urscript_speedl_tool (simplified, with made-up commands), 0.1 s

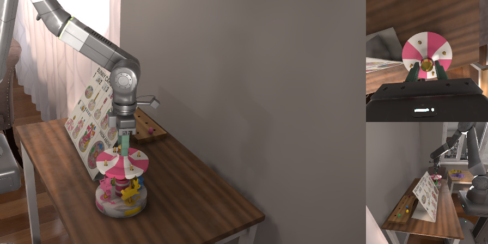R -121 571 931, 0 100 -1, 32 0 -95, 40. Base. Camera 1570, 5 45 89, 99 -10 0

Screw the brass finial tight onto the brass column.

speedl(in_tool([0.000, 0.000, 0.000, -0.01, 0.01, -2.09]), a=5)
rq_move(162)
set_base([0.000, 0.000, 0.00])
